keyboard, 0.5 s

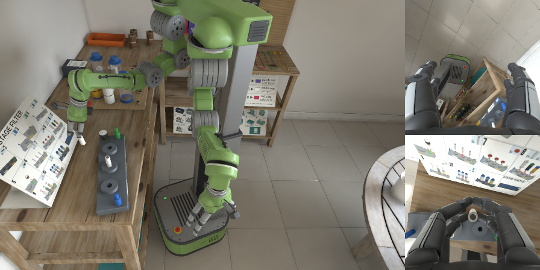R -473 756 784, -33 94 -9, -32 -3 95, 0, tips 19 -6 146, 18 7 146, -18 17 146, -18 -15 147. L 86 743 422, 0 100 0, -82 0 -58, 126, tips 18 74 147, 18 -74 147, -18 -74 147, -18 74 147. Base. Camera 965, 5 68 73, 100 -8 0

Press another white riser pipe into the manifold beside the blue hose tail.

R> d76 f17 s86 k1 q6 j3
